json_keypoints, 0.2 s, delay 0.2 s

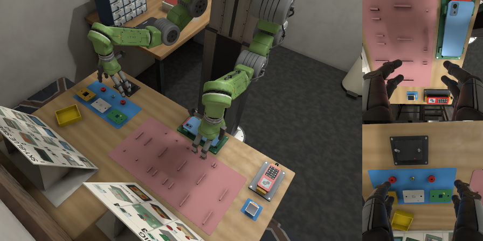R 425 -285 106, 0 0 -100, 0 100 0, 126, tips 18 -74 147, 18 74 147, -18 74 147, -18 -74 147. L 444 232 138, 0 0 -100, -100 0 0, 85, tips 18 50 147, 18 -51 147, -18 -50 147, -18 50 147. Base. Camera 894 444 889, -50 -37 -79, -61 79 1
{"right": {"points": [425.3, -284.5, 226.3, 425.1, -357.6, 106.3, 425.1, -211.5, 106.3], "thumb": [18.4, -73.8, 146.7], "index": [18.4, 73.7, 146.7], "middle": [-18.4, 73.7, 146.7], "ring": [-18.4, -73.7, 146.7]}, "left": {"points": [444.4, 231.6, 258.0, 391.4, 231.6, 138.2, 496.3, 231.6, 137.7], "thumb": [18.3, 50.3, 146.8], "index": [18.4, -50.6, 146.8], "middle": [-18.4, -50.4, 146.9], "ring": [-18.4, 50.4, 146.7]}, "base": [0.0, 0.0, 0.000]}

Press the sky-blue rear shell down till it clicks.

{"done": true}
